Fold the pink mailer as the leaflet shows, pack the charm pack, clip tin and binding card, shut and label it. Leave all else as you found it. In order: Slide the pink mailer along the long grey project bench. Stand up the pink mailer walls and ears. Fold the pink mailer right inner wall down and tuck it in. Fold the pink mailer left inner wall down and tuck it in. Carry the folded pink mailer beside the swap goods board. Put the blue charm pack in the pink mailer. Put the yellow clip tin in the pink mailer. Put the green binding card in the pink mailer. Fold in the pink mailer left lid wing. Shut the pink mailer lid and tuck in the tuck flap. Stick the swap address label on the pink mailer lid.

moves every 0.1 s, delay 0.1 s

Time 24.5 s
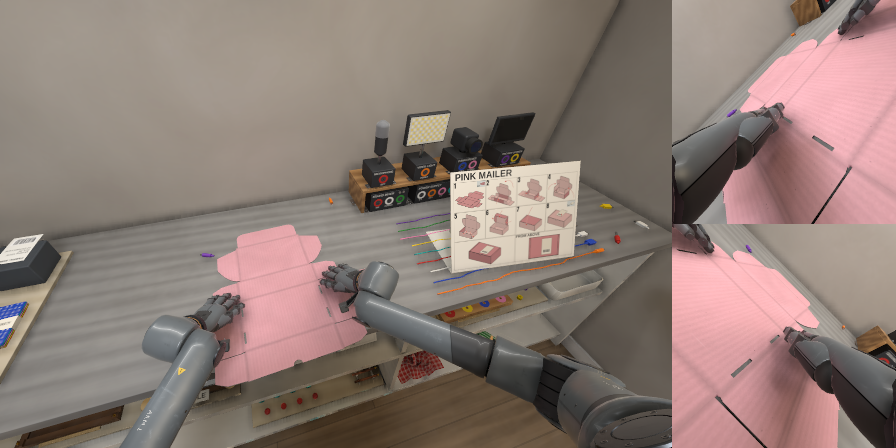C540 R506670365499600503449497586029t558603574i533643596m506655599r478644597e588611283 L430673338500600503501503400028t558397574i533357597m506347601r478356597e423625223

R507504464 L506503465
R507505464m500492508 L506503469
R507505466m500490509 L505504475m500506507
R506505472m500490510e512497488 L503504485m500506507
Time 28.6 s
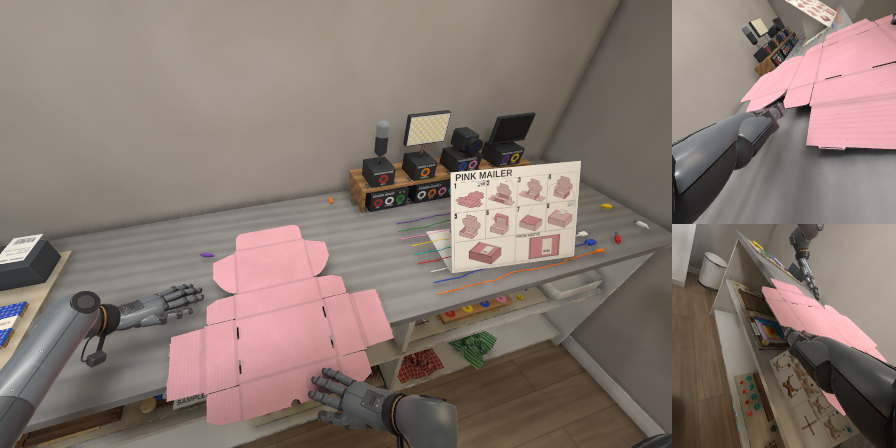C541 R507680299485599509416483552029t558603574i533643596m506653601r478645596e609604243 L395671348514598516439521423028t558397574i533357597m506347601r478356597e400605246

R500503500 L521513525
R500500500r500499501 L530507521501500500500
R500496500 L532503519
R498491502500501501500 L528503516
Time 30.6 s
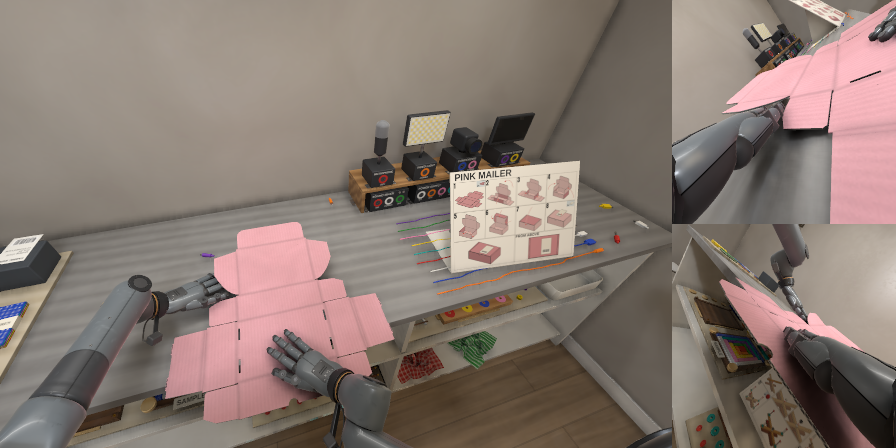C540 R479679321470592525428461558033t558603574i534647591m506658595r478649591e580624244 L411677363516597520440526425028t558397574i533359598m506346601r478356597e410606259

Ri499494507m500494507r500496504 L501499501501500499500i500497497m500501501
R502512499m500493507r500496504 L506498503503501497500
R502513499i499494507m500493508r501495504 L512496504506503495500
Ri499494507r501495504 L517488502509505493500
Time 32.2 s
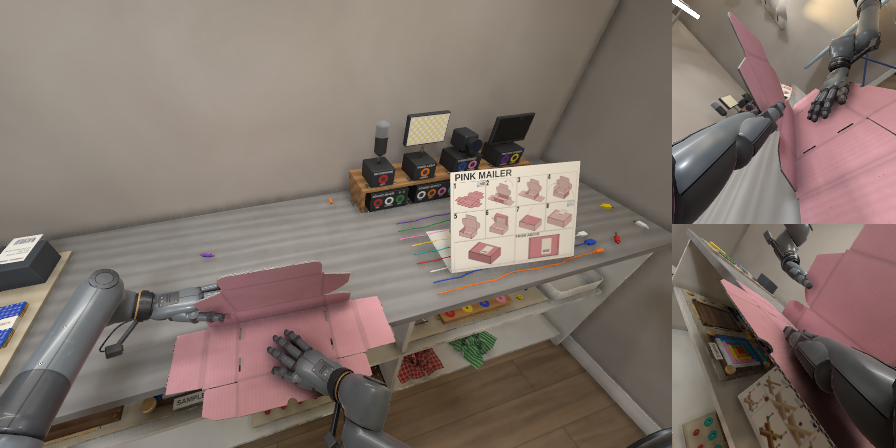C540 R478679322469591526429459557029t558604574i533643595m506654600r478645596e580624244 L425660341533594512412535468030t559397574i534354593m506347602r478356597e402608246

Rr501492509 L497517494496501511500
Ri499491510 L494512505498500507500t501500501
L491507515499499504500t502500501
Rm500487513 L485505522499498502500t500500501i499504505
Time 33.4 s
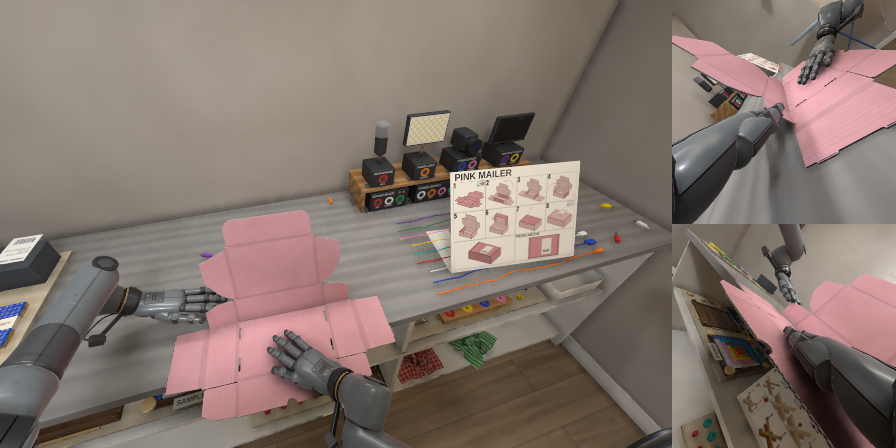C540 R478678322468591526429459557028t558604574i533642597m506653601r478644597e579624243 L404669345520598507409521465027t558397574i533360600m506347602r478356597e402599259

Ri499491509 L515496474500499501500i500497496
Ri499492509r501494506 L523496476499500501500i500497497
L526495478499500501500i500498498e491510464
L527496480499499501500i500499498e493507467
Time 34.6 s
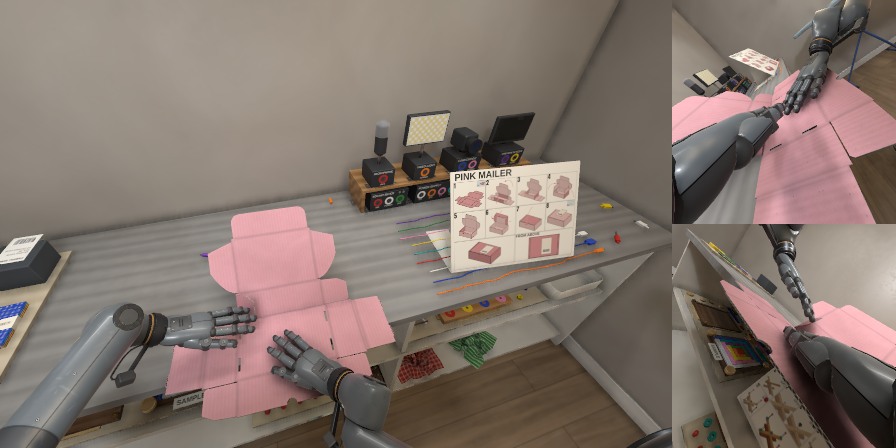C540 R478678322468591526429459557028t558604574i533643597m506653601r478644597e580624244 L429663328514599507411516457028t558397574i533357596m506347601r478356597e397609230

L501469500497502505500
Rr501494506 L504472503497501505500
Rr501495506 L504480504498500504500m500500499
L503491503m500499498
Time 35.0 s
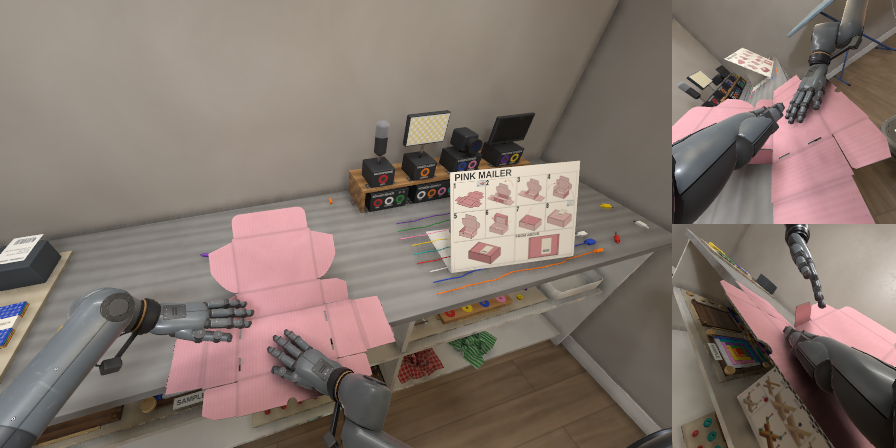C540 R478678322468591526429459557028t558604574i533643597m506653601r478644597e579624244 L430652328507600504410508458028t558397574i533357597m506346601r478356597e394605232

L500498502499500500500
Rr501495505 Lm500499498
Rr501495506
Rr501495505
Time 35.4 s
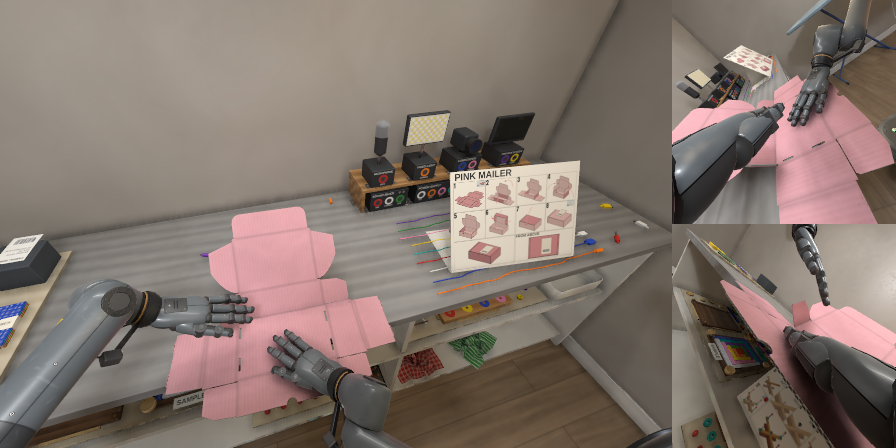C540 R478678322468591526429459557028t558604574i533643597m506653601r478644597e580624243 L430650328506600503410507458027t558397574i533357597m506349604r478356597e394605233

hold
Rr501496504 L500502502
Rm500486513r501495504
Rr501494505 L499502502
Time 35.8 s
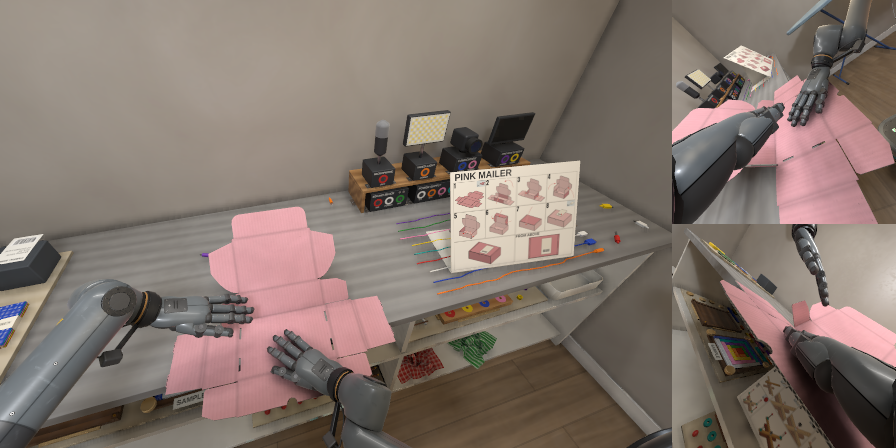C540 R478678322468591526429459557028t558604574i533643596m506653601r478644597e580624244 L430650328506600503410507458027t558397574i533357597m506350605r478356597e394605233

L499501502
Ri499492508r501493506
Rr501494506 Lm500499498
Lt505502501i500502502
Rr501495506 Lt520521513i499510511m500507506r500502503
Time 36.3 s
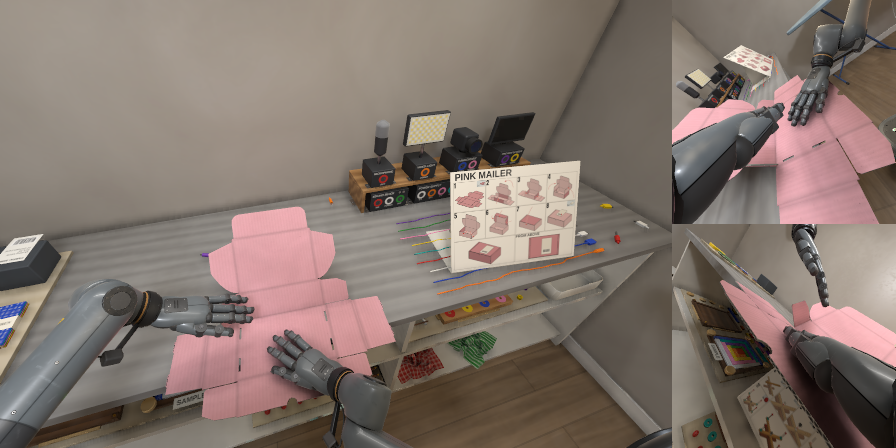C540 R478678322468591526429459557028t558604574i533643597m506653601r478643597e580624244 L430650329506600503410507458026t558397574i533357597m506351606r478356597e394605233

Lt521551531i497522519m500516511r501510510
Lt496578545i497530522m500529515r502519516
Rr501494507 Lt452591538i498522514m500530511r503524517
Lt445568520m500524505r503525514
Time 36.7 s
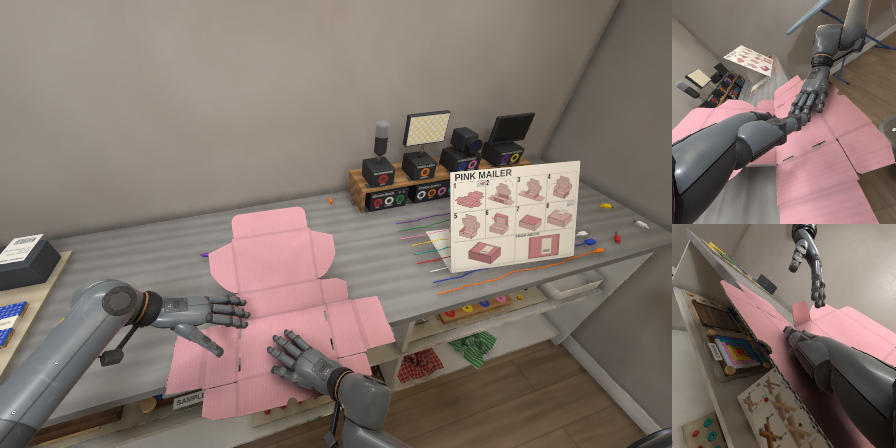C540 R478678322468591526429459557028t558604574i533643597m506653601r478644597e580624244 L430650329506600503410507458061t573456612i530382618m506374621r480370610e394605233

Rr501495506 Lt460540503i499508504m500513502r502519509
Lt484519497r501511504
Ri499492507 Lt489508497
hold
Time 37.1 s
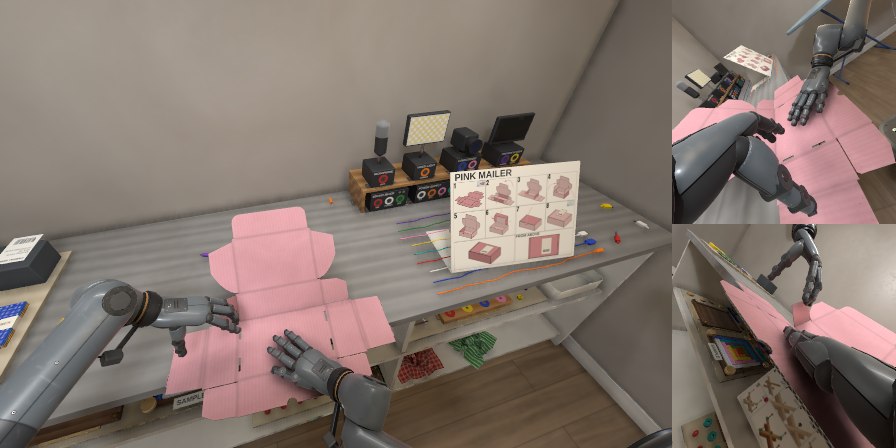C540 R478678322468591526429459557028t558604574i533643597m506653601r478644597e580624244 L430650329506600503410507458096t524512623i529393623m506392625r482392621e394605233

L500501503500501500500t495492502i499505502m500505500r500505500
Ri499491509 L502500506499503500500
R504515497m500485514 L504499511498505499500i500504501r500505500
L505497517498507499500i500505500m500505500r500505500
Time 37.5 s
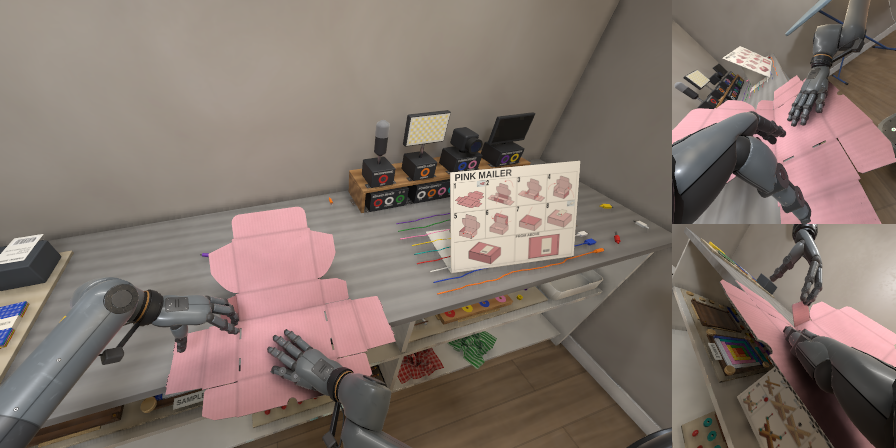C540 R478678322469591526429459557028t558604574i533642596m506653601r478644597e580624244 L431650330506600502408507460093t517506624i529397625m506397625r482397621e394604237

L506497520498508499500i500505500r500505500
L507497521498508499500i500504500m500505500r500505500
Rr501495505 L507498521497509498500t500504499i500505500m500505500r500505500
Ri499491509 L507497521497509498500i500505500m500505500r500505500
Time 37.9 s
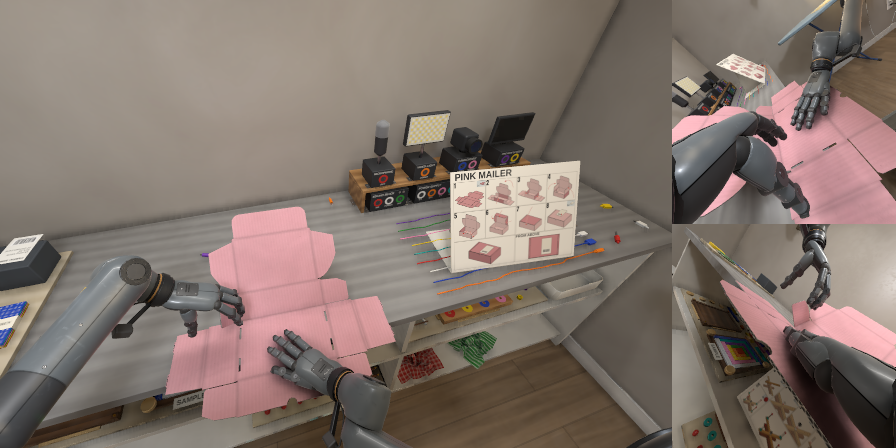C540 R478678322469591526429459557027t558604574i533642597m506653601r478644597e580624244 L433648338508600498405507471086t517505624i528403625m506402625r483403621e398602250

L507497521498509499500m500505500r500505500
Rr500496505 L506497520498508499500i500504500m500505500r500505500
L505500517498507499500i500505500m500505500r500505500
Ri499492509 L503504511499505500500m500505500r500505500
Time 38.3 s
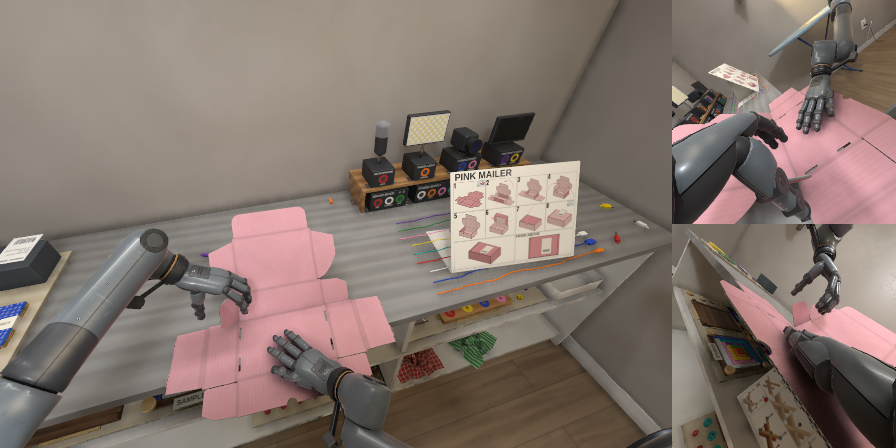C540 R478678322469591526429459557027t558604574i533642597m506653601r478644597e580624244 L436647346510599493402509483083t517509623i528409625m506408625r483409621e404597262

L502507506i500504500m500505500r500505500
Ri499492508r501495505 L500509503i500505500m500505500r500505500
Ri499492508 L500510502m500505500r500505500
L499511502i500505500m500505500r500505500
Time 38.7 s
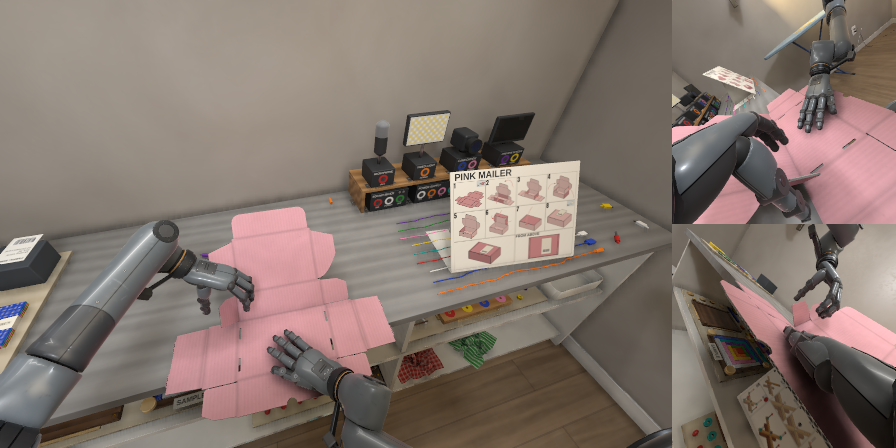C540 R478678322469591526429459557027t558604574i533642597m506653601r478644598e580624244 L437650348510599493401509487078t517509623i527415625m506414625r484416621e406597265

Ri499493508m500486513r500496504 L499512501i500505500m500505500r500505500
L499511501i500505500m500505500r500505500
Rr500496504 L499510501i500505500m500505500r500505500
Ri499493507 L500507502i500505500m500505500r500505500
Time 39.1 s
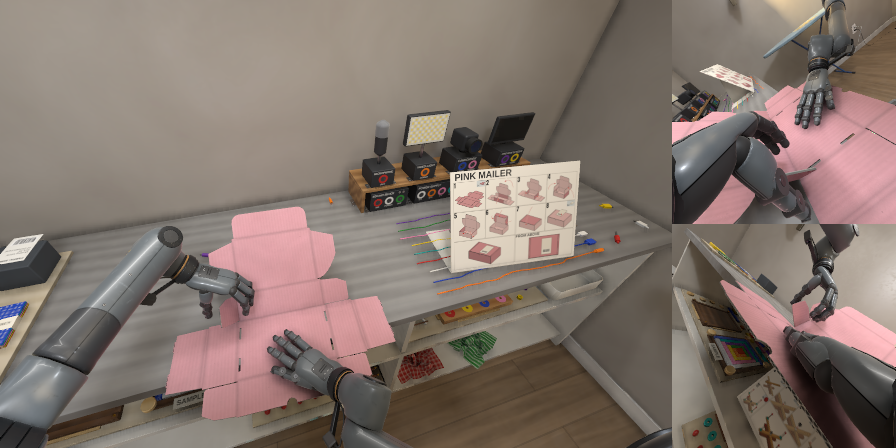C540 R478678322469591526429459557028t558604574i533643597m506653601r478644597e580624244 L437654348510599493401509486072t517509623i526421625m506420625r485422621e407598265

Ri499493508 L500504502i500505500m500505500r500505500
Ri499493507 Li499505500m500505500r500505500
Li499505500m500505500r500505500
Ri499493507 Li499505500m500505500r500505500
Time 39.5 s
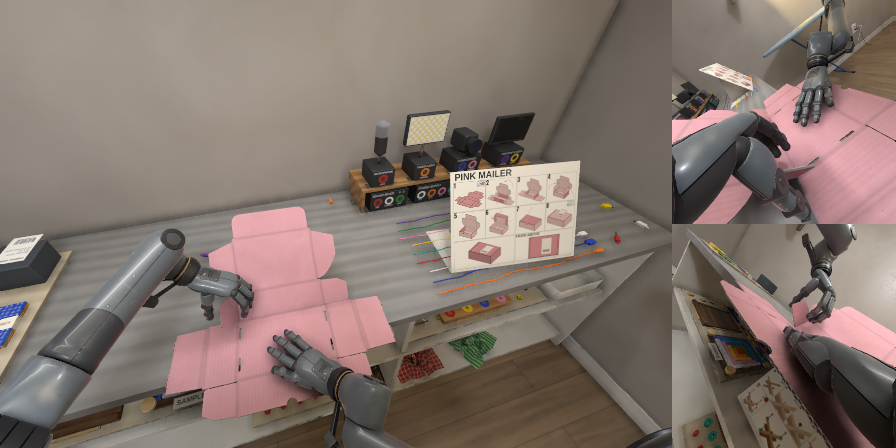C540 R478678322468591526429459557027t558604574i533642597m506653601r478644597e580624244 L437655348510599493401508486066t517509623i526427625m506427625r485428621e407598265

Li499505500m500505500r500505500
Ri499494506r500497503 Li499506500m500505500r500505500
Li499506500m500505500r500505500
Ri499494505m500487513 Li499506500m500505500r500505500
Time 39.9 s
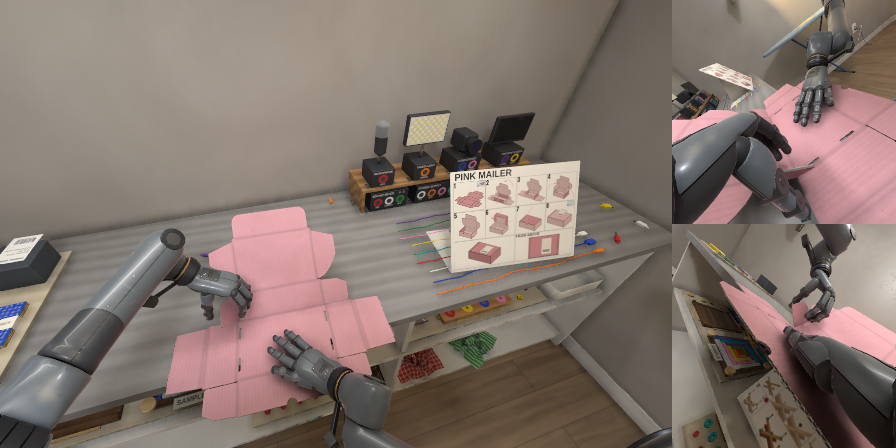C540 R478678322468591526429459557027t558604574i533642598m506652602r478644597e580624244 L437655348510599493401508486059t517509623i525433625m506433625r486434621e407598265

Ri499494505r500497504 Li499506500m500505500r500505500
Ri499494504 Li499506500m500506500r500505500
Ri499495503m500487512r500497503 Li499506500m500506500r500505500
Ri499496503m500488512 Li499506500m500506500r500505500
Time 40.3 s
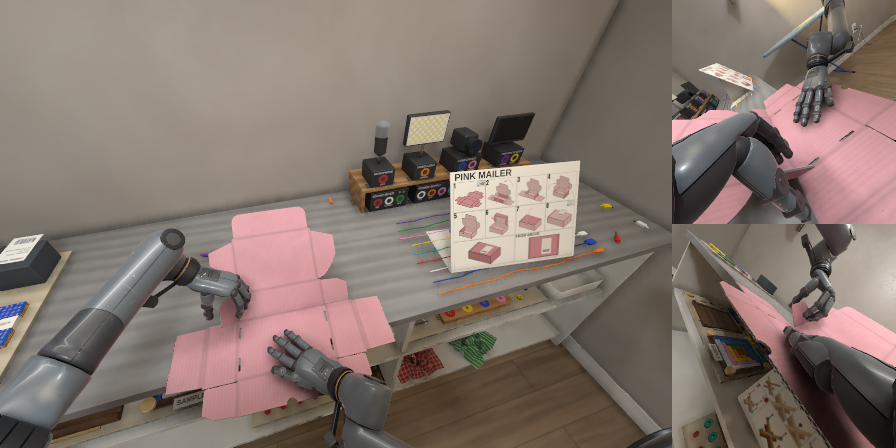C540 R478678322468591526429459557028t558604574i533643597m506653601r478644597e580624244 L437655348510599493401508486052t517509623i525441625m506439625r486440621e407598265

Ri499495504 Li499507499m500506499r500505500
Ri499497502m500487513 Lm500506499r500505500
Rm500485514 Lt500496501i500502499m500501499r500505500
Ri499498502r501496505 Lt500491502i500502499m500500499
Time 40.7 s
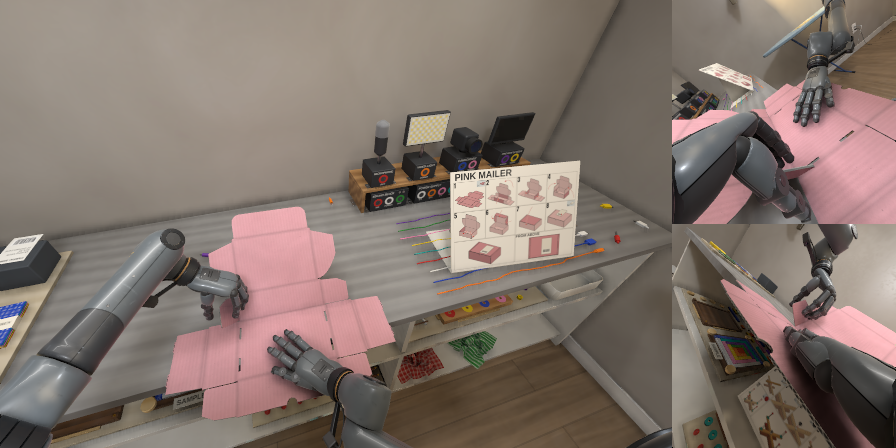C540 R478679322469592526429460557029t558604574i533643594m506654600r478645596e580624244 L437655348510599493401508486045t517509623i524448624m506447624r487446621e407598265

Ri499495507 Lt500494500i500501500m500502500
Rr501495506 Lt500496500m500503501
Ri499494507m500484515 Lt500498499i500500501
R503514497i499495505m500484515r501495506 Lt499497500
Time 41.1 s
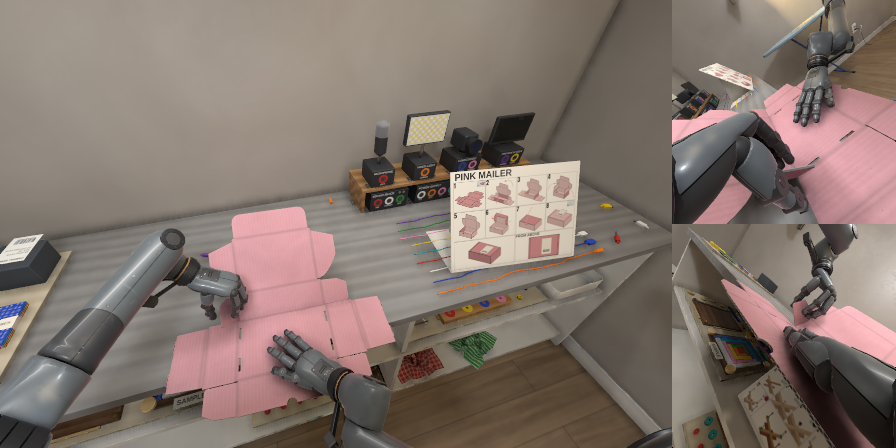C540 R478679322469591526429460557029t558604574i533643595m506654600r478645596e580624244 L437655348510599493401508486036t517502624i524449624m506448624r487449621e407598265

Ri499495506r501495506 Lt499496500
Ri499496505m500484515 Lt500495500
Ri499496505 Lt500495500
Ri499494507 Lt500493500
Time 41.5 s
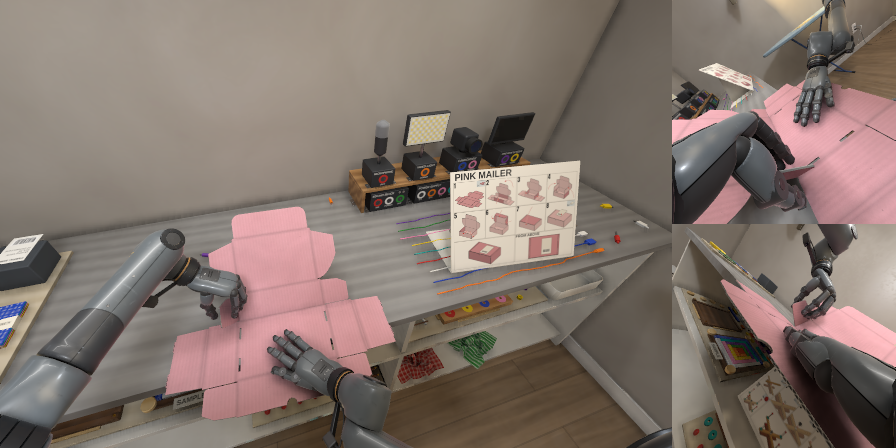C540 R478679322469591526429459557028t558604574i533643595m506654600r478645597e580624244 L437655348510599493401508486031t517497624i524449625m506449625r487449621e407598265

Ri499493507 Lt500489500
Lt500485500
Ri499494507m500483515 Lt500485500
Ri499494507r501496505 Lt500487500
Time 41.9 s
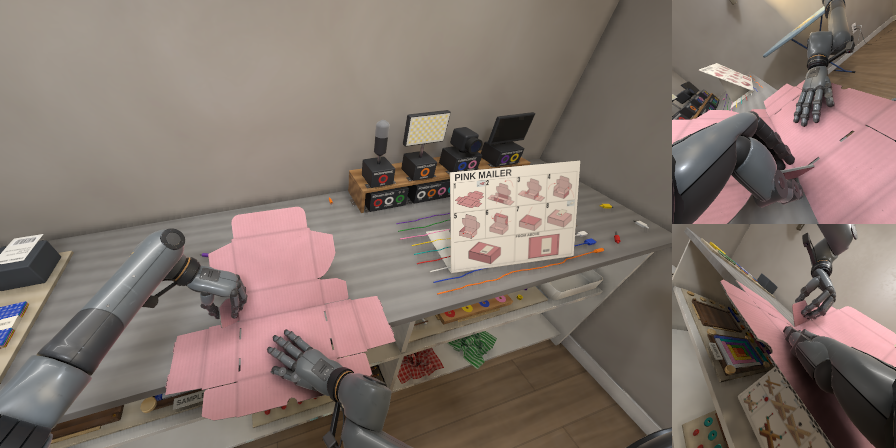C540 R478678322469591526429459557028t558604574i533643596m506653601r478645597e580624244 L437655348510599493401508486018t517484624i524449625m506449625r487449621e407598265

Rm500483515 Lt500488500
Rm500484515r500497504 Lt500490500
Ri499494507r500496504 Lt500491500
Ri499494507r501495505 Lt500492500
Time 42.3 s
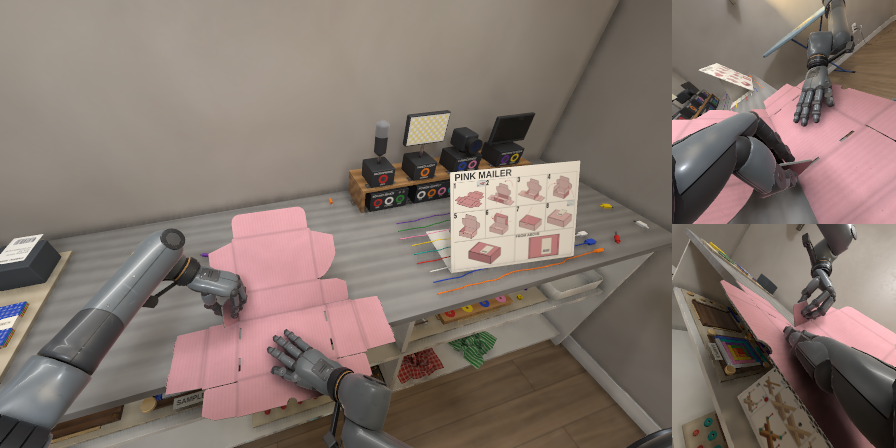C540 R478678322469591526429459557028t558604574i533643596m506653601r478645597e580624244 L437655348510599493401508486005t517470624i524449625m506449625r487449621e407598265

Rr500496504 Lt500496499i500502500m500501500r500502500
Ri499495506m500484515 Lt501492498i500504499m500502499r500502499
Ri499494506 Lt501489496i499507497m500504498r500503499
Ri499493507r500497502 Lt501487496i499507497m500505498r500504498
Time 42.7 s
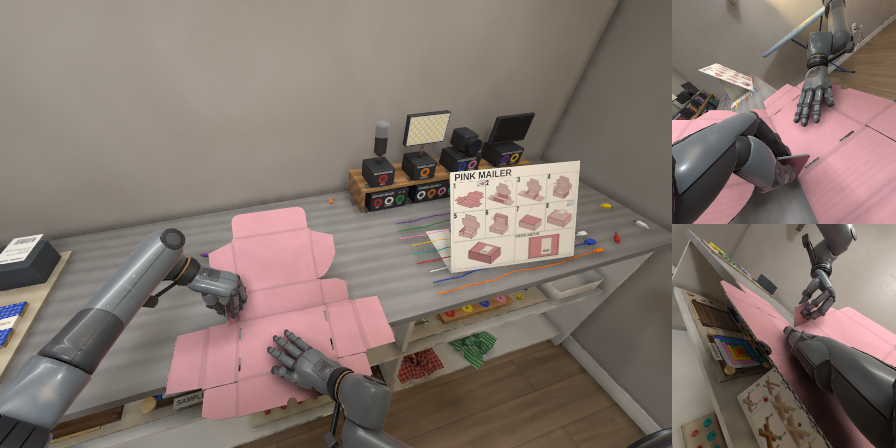C540 R478678322469591526429459557027t558604574i533642597m506652602r478643598e580624244 L437655348510599493401509486000t517466624i524450625m506449625r487449621e407598265

Ri499492508r500497502 Lt501486496m500506498r500503499
Ri499494505m500485514r500497501 L499501501i499507498
Ri499495505r500499500
Ri499495504r500499499 L499501501499500500500i499508497
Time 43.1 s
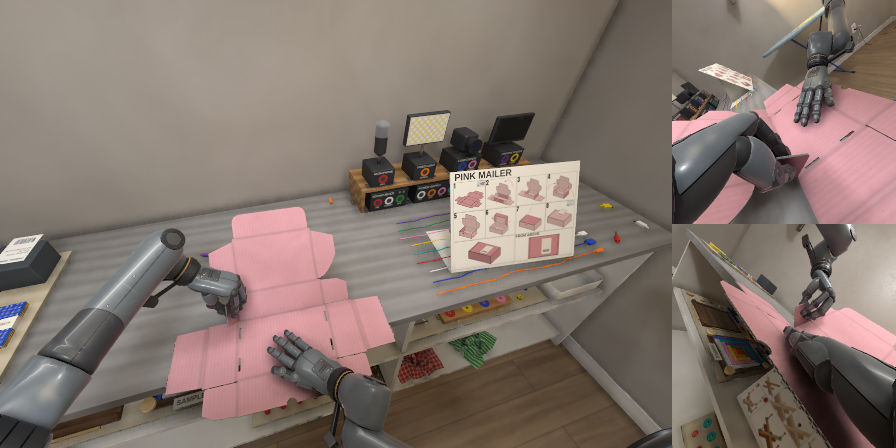C540 R478678322468591526429459557027t558604574i533642597m506653602r478644598e580624244 L437655348510599493401509487000t517465624i524451625m506450625r487449621e407598265

Ri499495505m500485514r500498500
Rm500485514r500499500
Rr500501498
Rr500498502 L500502499501498502500
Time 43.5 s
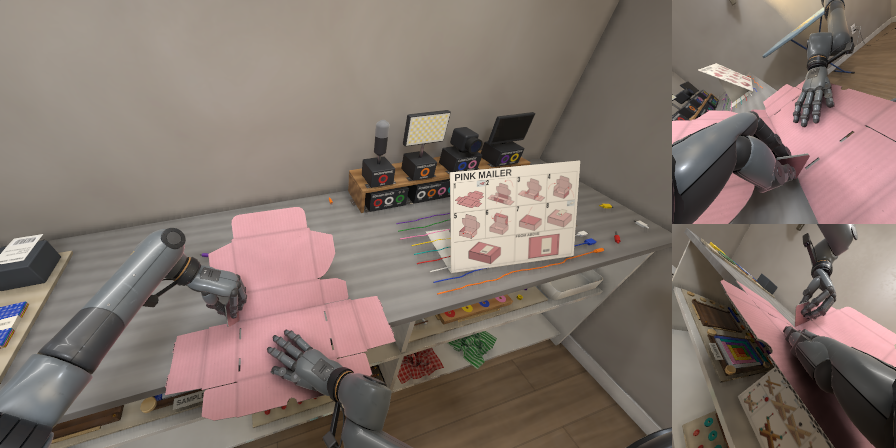C540 R478679322469591526429459557028t558604574i533643596m506654601r478644595e580624244 L437655348510599492401508487000t516465624i524451624m506450625r487449621e407598265

Ri499493507 L502503497502496504500
Rm500484515r500497504 L505504494504494507500
Ri499493508 L507505491505491509500
Ri499494507m500483515 L508507490505489509500
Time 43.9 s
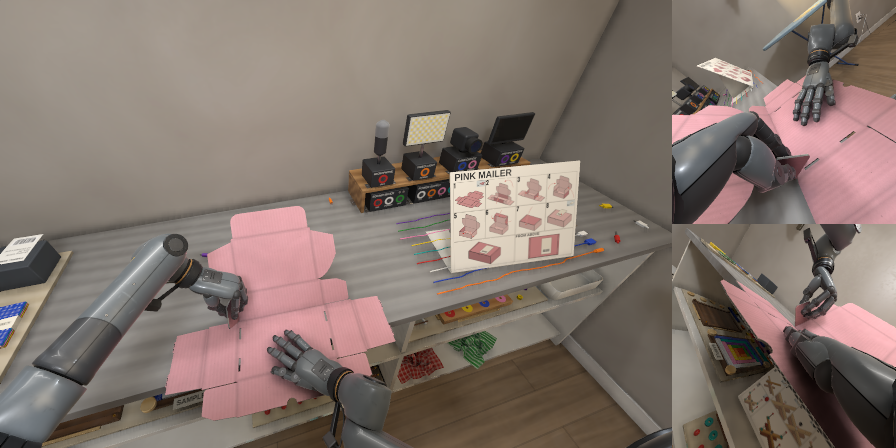C540 R478679322469591526429459557028t558604574i533643596m506654601r478644595e580624244 L439655346502600498402502481000t516466624i524451624m506450625r487449621e404602258

Ri499494507r500501500 L508509490506487508500
Ri499493508r500500501 L508510491506486506500
L507511492506486504500
Rm500483516r500498503 L506512493507486502500t503486495i499506497m500505497r500503499
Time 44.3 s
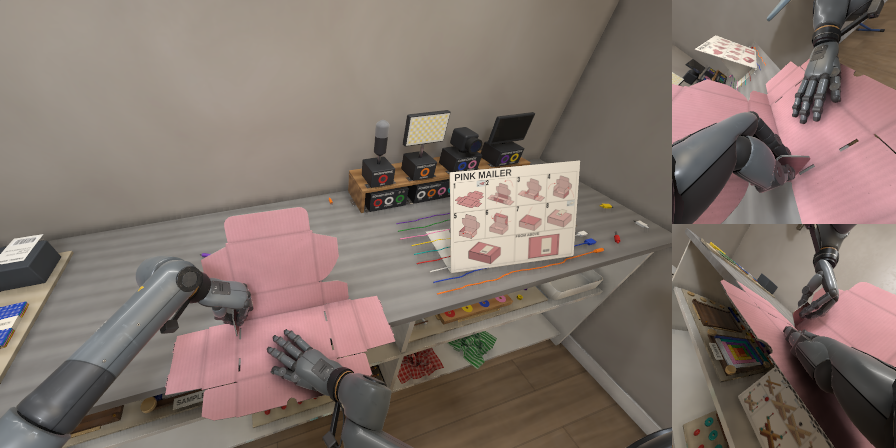C540 R478679322469591525429460557028t558604574i533643596m506654600r478645595e580624244 L442657343491599507407494463000t516466624i524451624m506450625r487449621e402607247

Rm500482516r501496505 L506512494507487501500
L504511495506489500500
Rm500482516 L502509497504492500500
Rm500482516 L501506499502495499500
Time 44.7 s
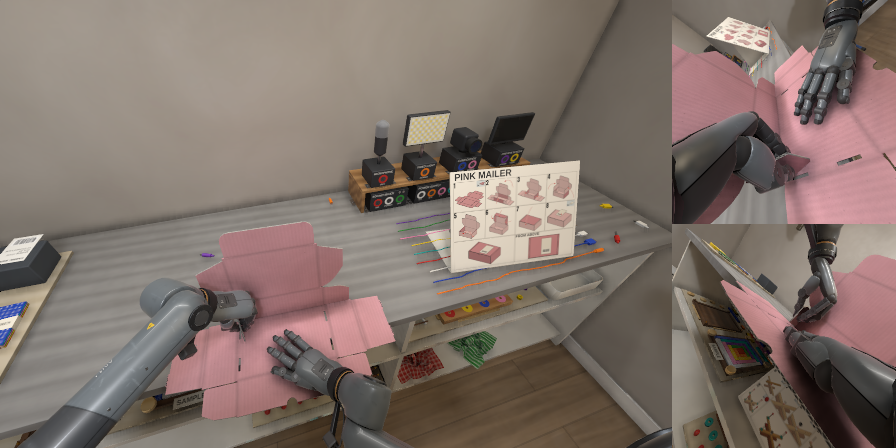C540 R478678322468591526429459557028t558604574i533643596m506653601r478644596e580624244 L445660341487598515415497447000t516466623i524451624m506451624r487450621e403612239

Rm500482516 L500505499500498499500t504486496i500506498
Rr501496504
hold
Rm500482517 L499505500
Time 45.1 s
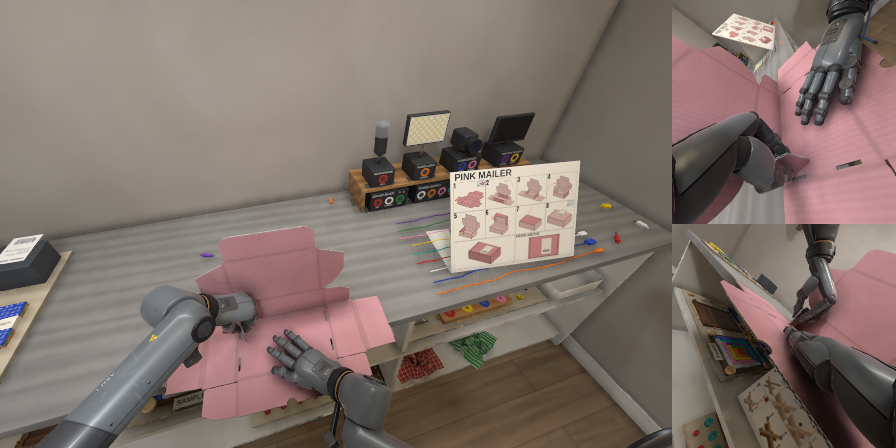C540 R478678322468591526429459557028t558604574i533643597m506653601r478644597e580624244 L445660340487598517416498446000t515466623i524451624m506450624r487450621e403612238

Ri499494506r501496505 L499507500
Ri499494506 L499510500499499499500t505486496r500503498
Rm500482516 L499514501
Ri499494506m500483515 L499519501
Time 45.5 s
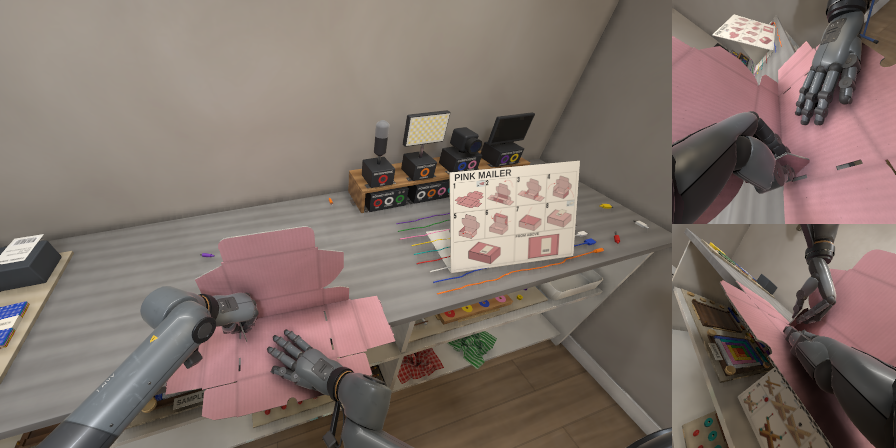C540 R478678322469591526429459557028t558604574i533642597m506653602r478644597e580624245 L445661341487597519416500446000t516466624i524452624m506451624r487451620e403612238

R503514497i499494506r501497504 L498523501498500500500t502486496i499507498m500503499r500501500
R503511497495500494500i499494506 L497523501
R501502496495502494500 L497518502497499499500
R500493493495503494500 L497514502496499499500
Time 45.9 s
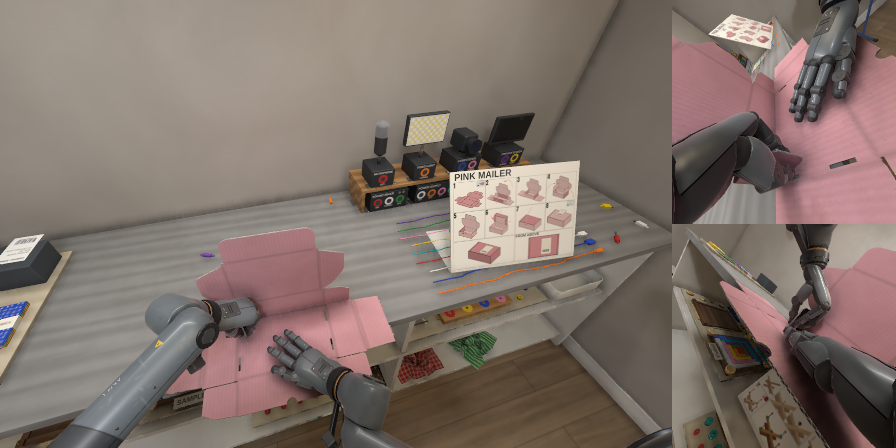C540 R478677322470592525429461559025t558604574i533640599m506651604r478643599e579624244 L445665341488597519416500446000t515466624i524452624m506451624r487451621e404613237

R502489484495501495500r500499500e513494500 L496513503494499499500
R505489474496498496500i500501499m500487511r500502497 L496513503491499499500
R508492464497495497500i501505495m500493505r500503496 L496514503489499498500
R510494456497493497500i501506494m500499500 L496514503488499498500
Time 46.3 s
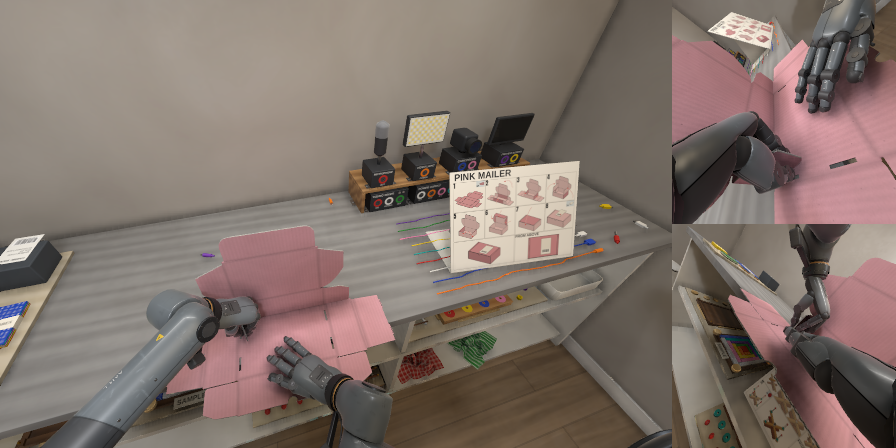C540 R480672311474594522427466560018t558604574i533639600m506638616r478643598e585621240 L445665341489599513416497446000t515466624i524452624m506451624r487451621e404612241

R510497453498493498500 L497513503488499497500
R508499453499494499500m500510492 L497513503488499497500
R505503452499495500500m500511491 L497513502488499498500
R502506453500496501500m500511490 L497512501489499498500
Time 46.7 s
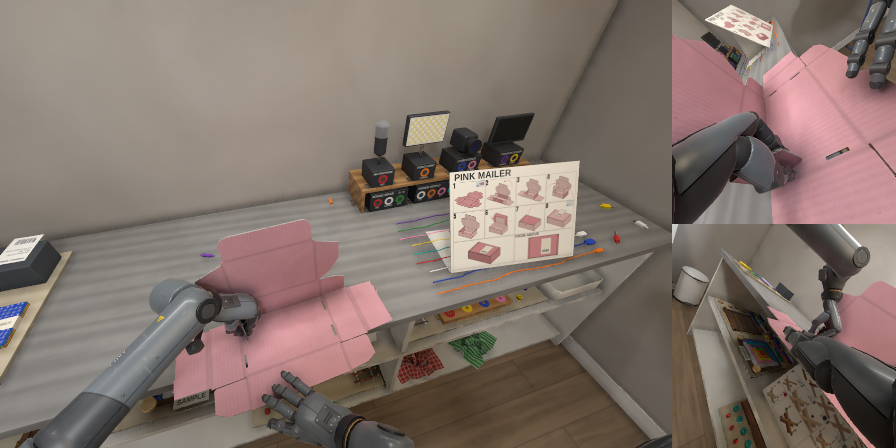C540 R484671290473595519422467554024t558603574i533643596m506646609r478644597e592614227 L445666342492600501416493447000t515466624i524452624m506452624r487452620e405610247

R501507462500497501500m500507493 L497512501491499498500
R500506473500498501500 L498512500493499499500
R500504486m500502498 L498512500
hold
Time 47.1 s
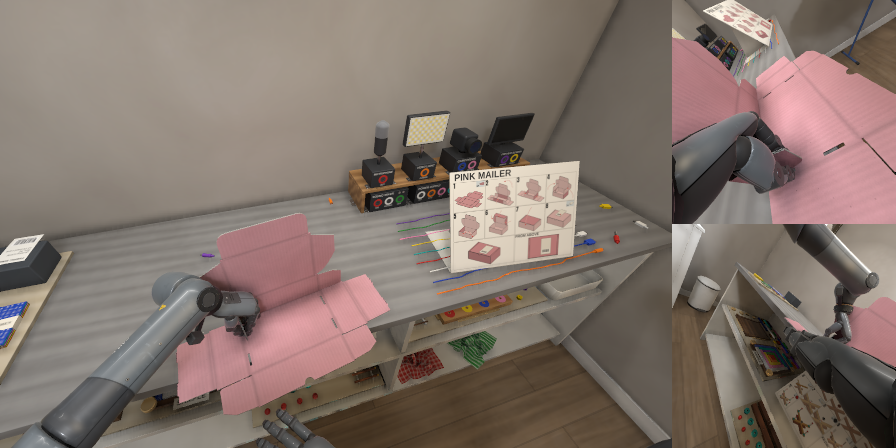C540 R485673278471594519421466551028t558604574i533643596m506653602r478644597e590609214 L445666342493600495416491447000t515466624i524452624m506452624r487451621e406609249

L498512500496500499500
hold
R499501502
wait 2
R499501503
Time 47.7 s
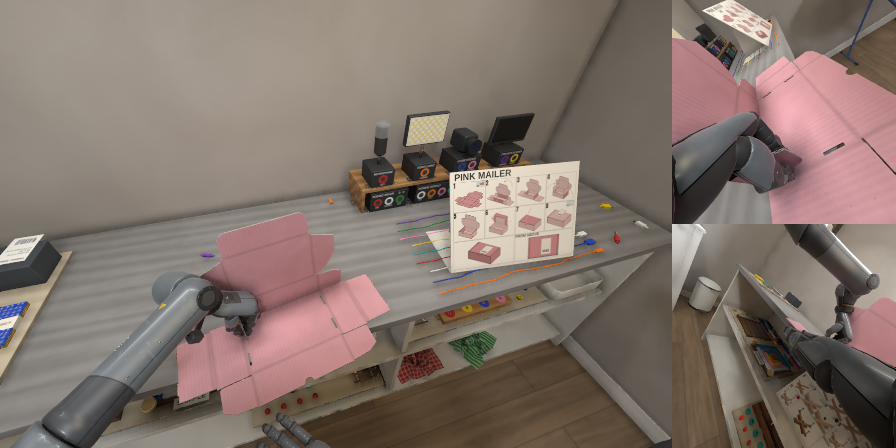C540 R485673278471594519421466551028t558604574i533643596m506653602r478644597e590609214 L445666342493600495416491447000t515466624i524452624m506452624r487452621e406609249

R499502504
hold
R499501503
hold
hold
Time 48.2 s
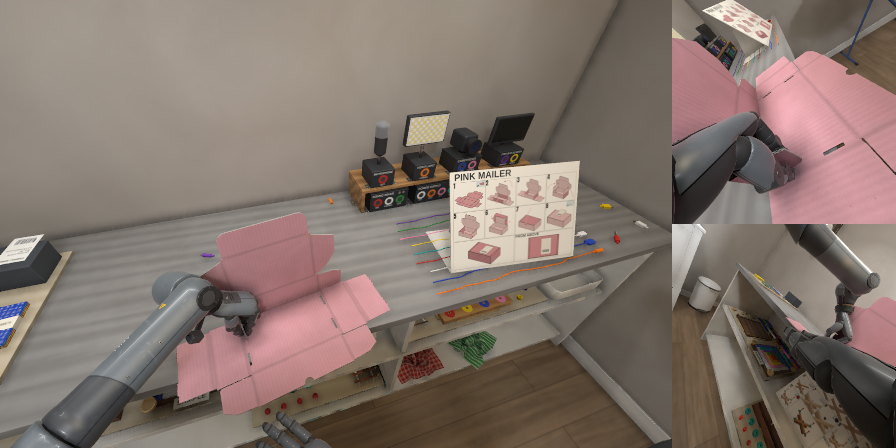C540 R484674278471594519421466551028t558604574i533643596m506653602r478644597e590609215 L445666342493600495416491447000t515466624i524452624m506452624r487452621e406609249

R504510506499498499500 L498513500
R510520511499497498500 L498514500
R514529519498496497500 L498515500
R514532527498495497500 L498516499
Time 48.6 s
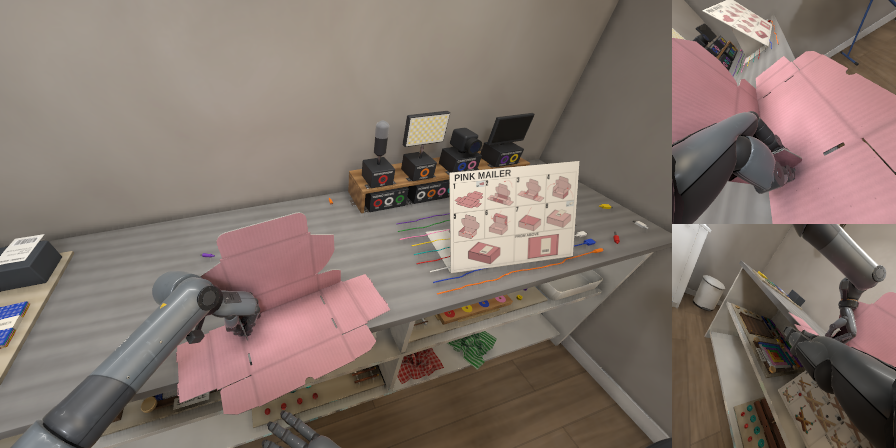C540 R488681282473595516418468548028t558604574i533643596m506653602r478644597e593611223 L445666342493600495416491447000t515467624i524453624m506452624r487452620e406609250

R504525538498497498500
R492514544499501499500
R484504537
R484497524
